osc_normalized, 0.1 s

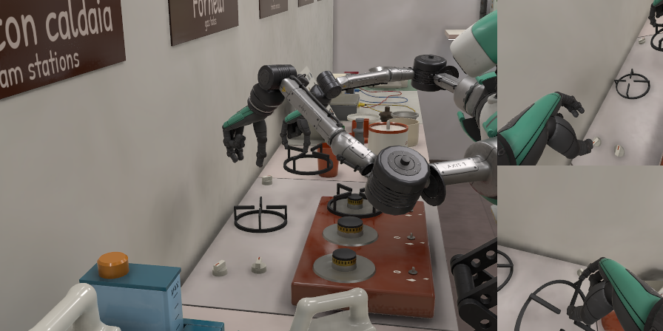R 609 -315 165, 1 0 -100, 90 -43 1, 34, tips 15 12 125, 15 79 125, 6 45 63, -10 42 56, -22 42 51. L 640 148 264, 0 -1 -100, -87 50 0, 51, tips 15 -14 125, 24 -80 126, 6 -80 126, -10 -40 66, -21 -39 60. Base. Camera 327 1400 644, 23 -93 -29, -97 -23 -3

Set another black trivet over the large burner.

[-0.056, 0.135, 0.017, 0.011, 0.001, -0.038, 0.60, 0.000, 0.000, 0.000, 0.000, 0.000, 0.000, 0.000, 0.000, 0.000, 0.000, 0.000, 0.000, 0.000, 0.000, 0.000, 0.000, 0.000, 0.000, 0.000, 0.000, 0.000, -0.08, 0.000, 0.000, 0.000, 0.000, 0.000, 0.000, 0.000, 0.000, 0.000, 0.000, 0.000, 0.000, 0.000, 0.000, 0.000, 0.000, 0.000, 0.000]
